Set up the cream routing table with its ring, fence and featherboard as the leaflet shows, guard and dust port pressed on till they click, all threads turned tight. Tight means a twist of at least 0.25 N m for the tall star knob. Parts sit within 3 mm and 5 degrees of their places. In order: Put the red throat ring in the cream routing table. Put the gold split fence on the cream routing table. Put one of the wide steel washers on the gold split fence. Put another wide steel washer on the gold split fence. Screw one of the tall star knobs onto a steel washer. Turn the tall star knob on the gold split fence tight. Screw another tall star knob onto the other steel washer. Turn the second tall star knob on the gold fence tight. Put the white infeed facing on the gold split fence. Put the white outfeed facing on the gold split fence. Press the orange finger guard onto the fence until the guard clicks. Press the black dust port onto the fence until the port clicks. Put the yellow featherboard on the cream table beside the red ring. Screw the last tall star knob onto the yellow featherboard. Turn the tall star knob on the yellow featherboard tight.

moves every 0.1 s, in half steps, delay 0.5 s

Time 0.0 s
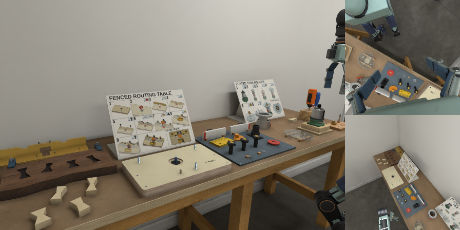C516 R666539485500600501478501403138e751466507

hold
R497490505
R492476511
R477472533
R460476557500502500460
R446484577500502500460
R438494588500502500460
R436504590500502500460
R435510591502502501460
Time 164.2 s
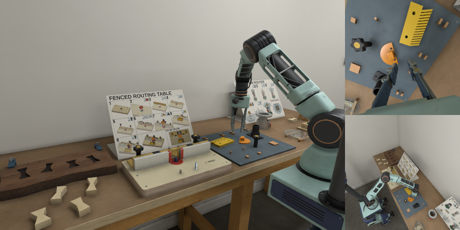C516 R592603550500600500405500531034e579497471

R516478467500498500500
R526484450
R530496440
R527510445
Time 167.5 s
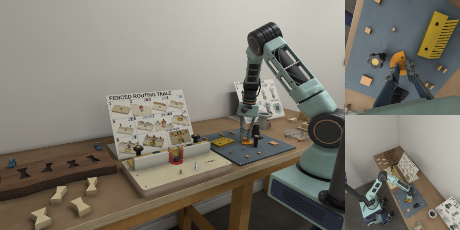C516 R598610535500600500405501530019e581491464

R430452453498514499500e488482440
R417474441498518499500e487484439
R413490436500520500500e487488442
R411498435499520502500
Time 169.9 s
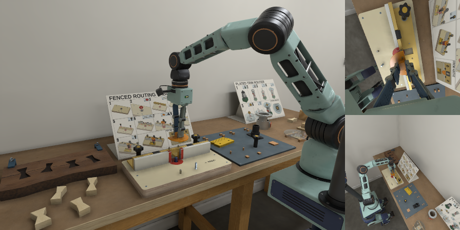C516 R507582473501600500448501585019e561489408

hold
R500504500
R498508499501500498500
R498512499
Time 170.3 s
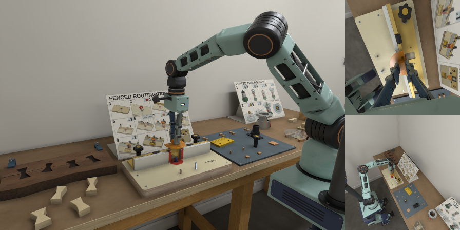C516 R505588471500600499450501586019e559491408

R498512499
R502516501
R502520501
R501522498
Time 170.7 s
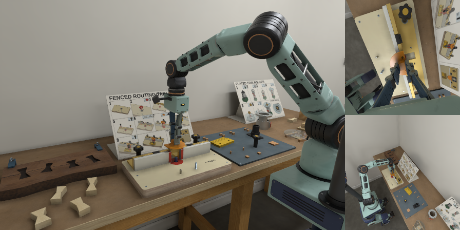C516 R505589471500600499450501586019e559491408

R501524498
R501526498500500500500
R501522498
R501516498
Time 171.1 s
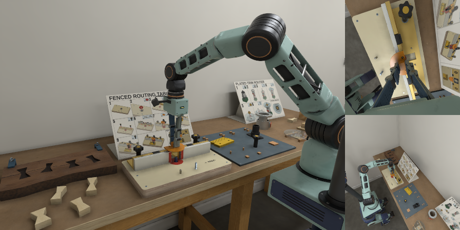C516 R504592471501600500450501586019e558493408

R501506498
R501500498
R501494498
R501492498
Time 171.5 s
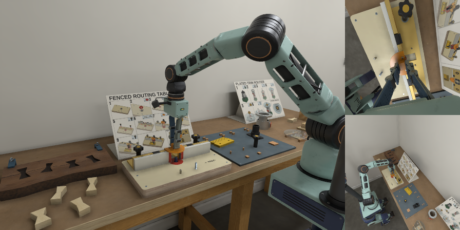C516 R504593471501600500450500586019e557493408

hold
hold
R501494498
R501498498500500500511
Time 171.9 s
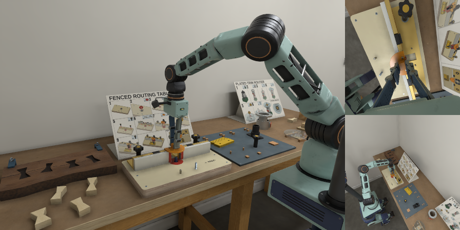C516 R504593471501600500450501586019e557493408

hold
hold
hold
hold
hold
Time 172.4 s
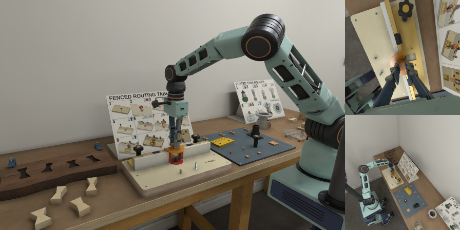C516 R504593471501600500450501586022e558492408

R500482500
R502464504
R514456512
R530460524500498500520e519482504
R553472543
R572482558500498500500
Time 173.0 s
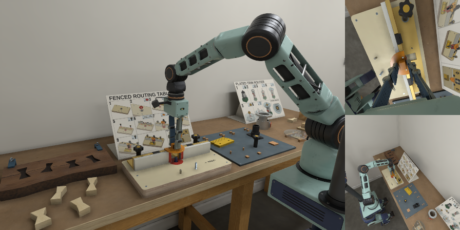C516 R504592470501600500450501586030e558492407

R582492568500496500500
R586496568500496500500
R588500570501496498500
R586500568501496498500e516488533
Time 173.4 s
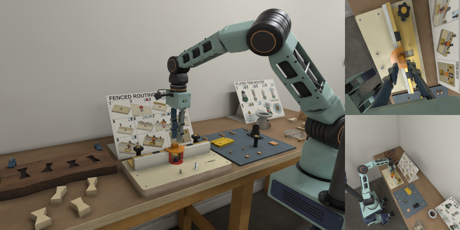C516 R508584473501600500449500586032e561489408

R588500570500496500500e513492536
R586500568500496500500
R588500570
R584500569501496498500
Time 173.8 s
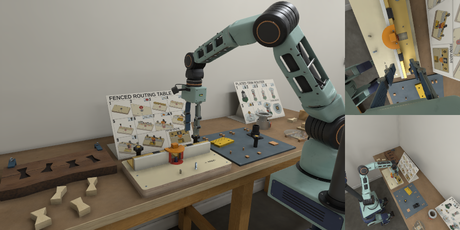C516 R527582488500600500447500585050e569482417

R584500569
R588500570501496498500
R585500567
R586500568503496500500e506510553
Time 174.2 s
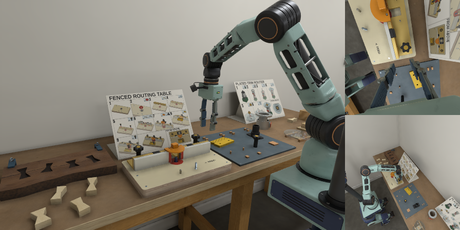C516 R545582501500600500444500583050e572481423

R585500567
R588500570501496498500
R585500570501496498500
R585500570500496500500
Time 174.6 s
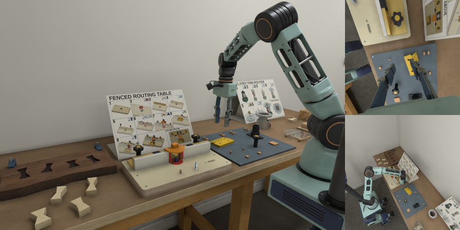C516 R566582517500600499442500581050e576481437

R585500567502496501500
R585502567e521526564
R585504567503496500500
R581510565501496498500
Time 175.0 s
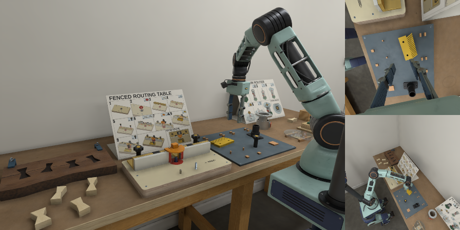C516 R583582530500600500440500580050e577483447

R571526555
R556542545502498501500
R530546526503498500500
R512540511
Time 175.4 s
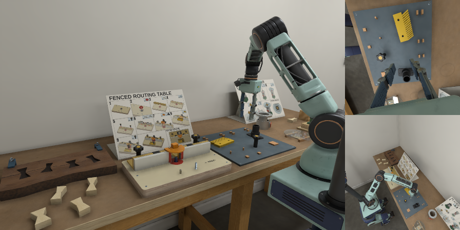C516 R602582545499600500438500578050e583488462

R502526501
hold
hold
hold
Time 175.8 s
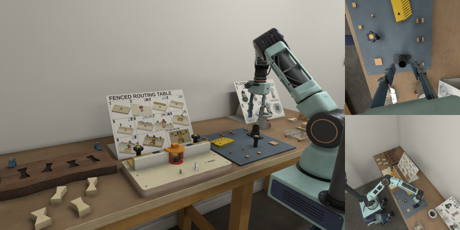C516 R618587556499600499436500577050e590496476

hold
hold
R504508498
R507520497
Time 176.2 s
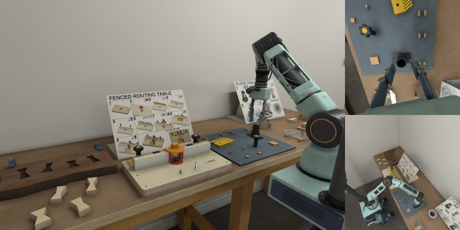C516 R619593558500600500436500576050e590498478

R505530496
R501536498
R501532498e492516511
R503526500
R500516500500500500500
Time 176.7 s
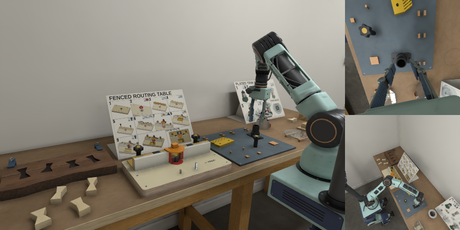C516 R619593558500600501436500576050e590498478

hold
hold
R500500500500500500460
R500500500500500500460
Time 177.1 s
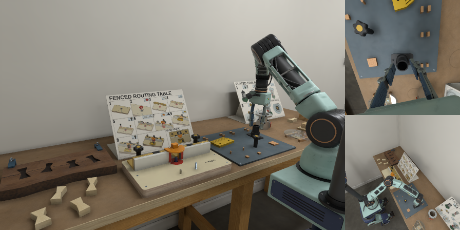C516 R620600557500600500436500576050e589501480

R500500500500500500460
R500500500500500500460
hold
hold
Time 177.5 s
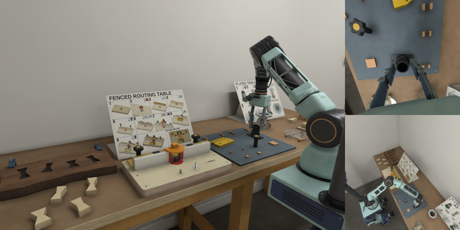C516 R620602557500600500436500576050e589502481

hold
hold
R500482500
R500458500
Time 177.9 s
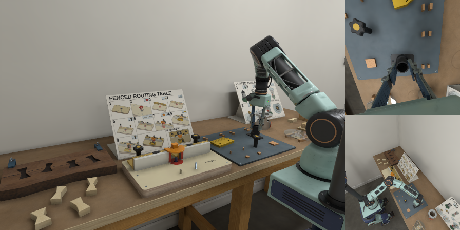C516 R620602557500600500436500576035e589502481

R500428500
R496410499499498502500
R487406494497494500500
R476416483498490499500
R450438467500482500500e485466452
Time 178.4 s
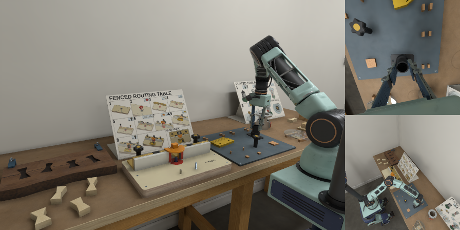C516 R620600557500600500435500576035e589500479

R429454452500472500500
R417476444498468499500
R410490441498464499500
R406498439497464500500
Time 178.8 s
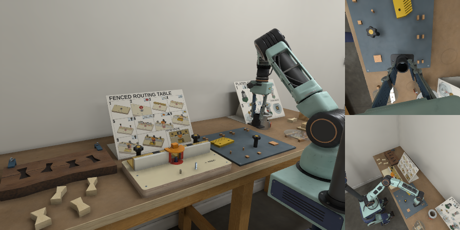C516 R619583557500600500434500575035e591495475

R407498437499464502500
R407500437499464502500e489478443
R407500437498464499500
R408500440498464499500
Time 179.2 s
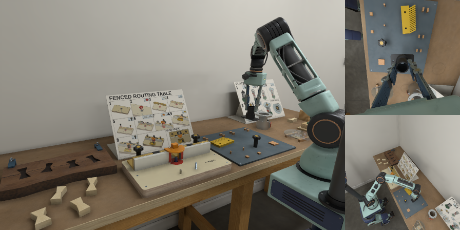C516 R605573547500600500421500562035e587486463

R408500440499464502500
R409500438499464502500
R409500438497464500500
R408500440498464499500
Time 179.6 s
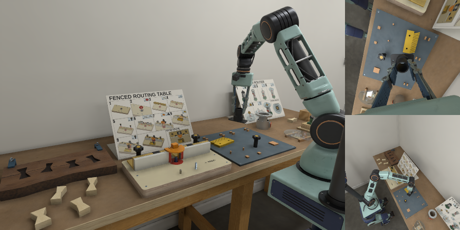C516 R584572534500600500407500537035e584480449

R406500439500464500500
R409500438499464502500e485502472
R409498438499464502500e480506476
R409500438499464502500e479508481
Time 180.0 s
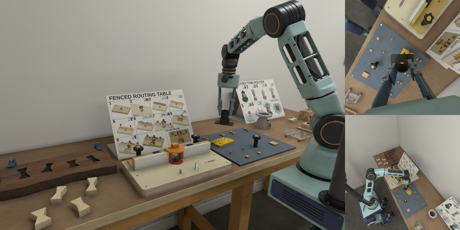C516 R564573521500600500401500510035e583477440

R409500438500464500500
R409500438500464500500
R406500439499464502500
R406502439499464502500
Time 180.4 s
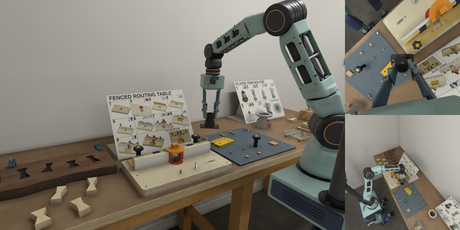C516 R543572508501600500402501483035e581477434

R412506440500464500500
R422518447500470500500
R440532460499476502500
R465554477499486502500e471522492
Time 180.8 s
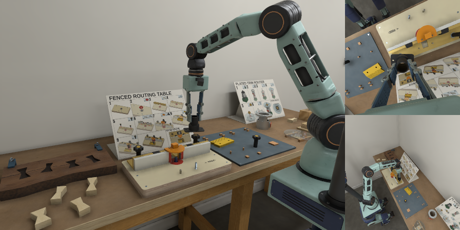C516 R523572496501600500410501457035e576479430

R485568490499494502500
R497562498
R500546500
R500526500
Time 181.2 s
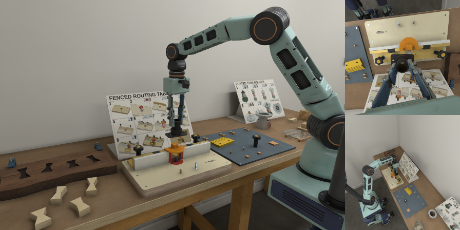C516 R502575482502600500425502433035e566485428

R502508501502500501500
hold
hold
R498502503
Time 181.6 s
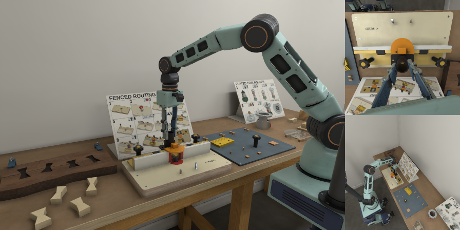C516 R499587480501600500429501430035e562489427

R497506505500498503500
R499510504
R502510501
R500514500
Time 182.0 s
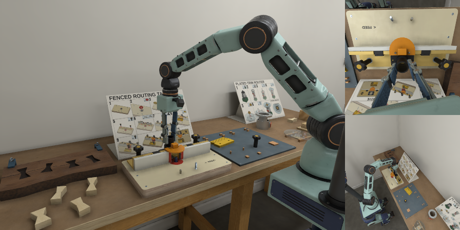C516 R499590480501600500429501430035e561489428

R500520500
R500522500
R501522498
R501524498
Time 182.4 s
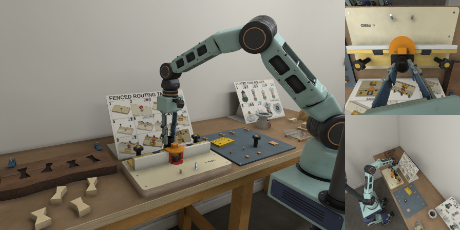C516 R498592481500600500429500429035e561489428

R501522498
R501514498
R501504498
R501498498
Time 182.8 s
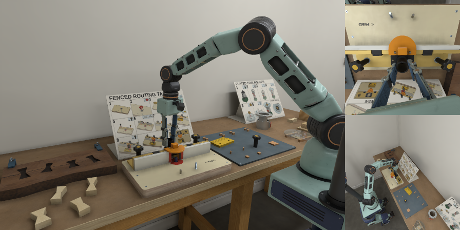C516 R499594481499600500429499429035e560490429

R501492498
R501490498
hold
hold
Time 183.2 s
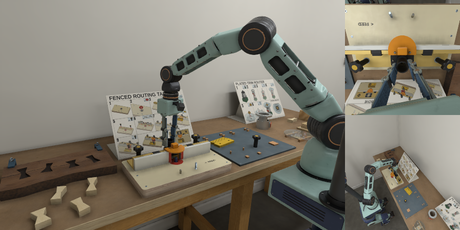C516 R498594481499600500429500429035e561490428

R501492498
R501496498498500499513
hold
hold
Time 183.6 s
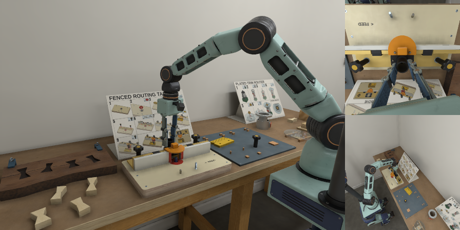C516 R498594481499600500429500429035e561490428

R500500500501500498500
hold
hold
R499482502
R500462503
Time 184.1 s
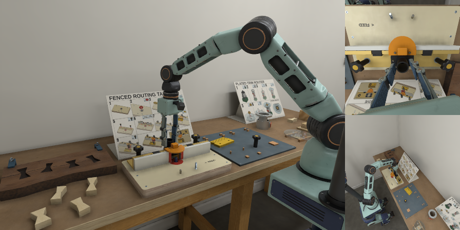C516 R499594481499600500429499429048e561490429

R508452506
R521452512
R544462531500502500500
R570474550500504500540e534476511
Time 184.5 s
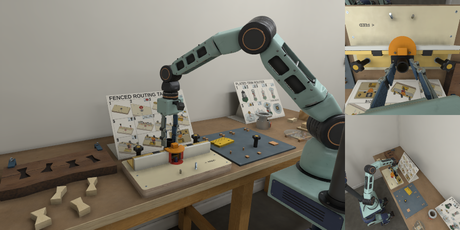C516 R499593481500600500429500429048e561490428

R585488560498504499540e534478514
R587496561498504499540
R590500564500504500540
R593500566501504498540
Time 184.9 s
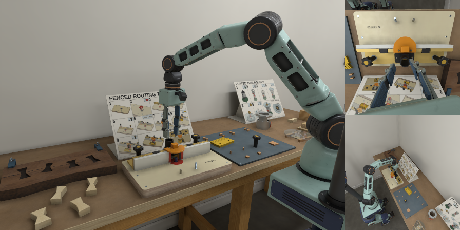C516 R502583483500600501429500429048e565486428

R591500565501504498540
R588502562501504498537
R591506562
R590512564501502498500e512502528
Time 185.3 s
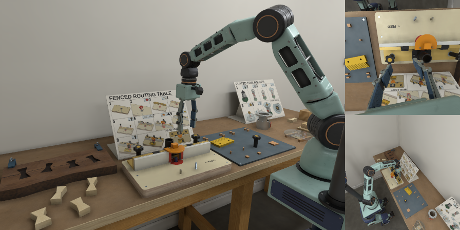C516 R520581495499600500427499431076e573481431

R588524562500504497500e504508532
R585536560e502512538
R580552557500504500500e499516543
R567566547
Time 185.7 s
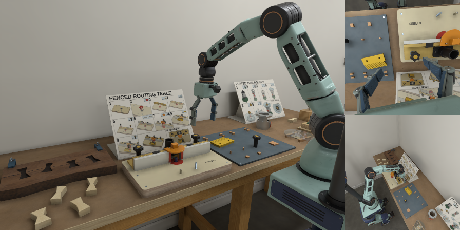C516 R541581509500600500425500433132e580478437

R550582533501502498500
R534588521
R516574512
R507552505
